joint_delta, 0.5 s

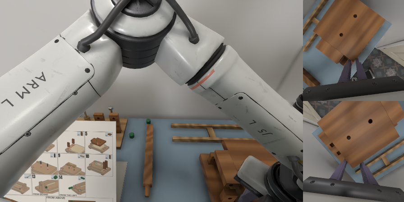R joints 97 21 -103 51 -80 81 -132, 639 -198 124, 9 3 -100, 32 95 5, 52. L joints 121 -14 -118 92 -71 57 77, 395 -113 110, 23 -1 -97, -32 -95 -6, 18. Torso joints 364. Base. Camera 149 41 532, 73 38 -56, 47 -89 0

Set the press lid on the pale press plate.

R490494507487517509486498 L499499500492483503509498 B500500500
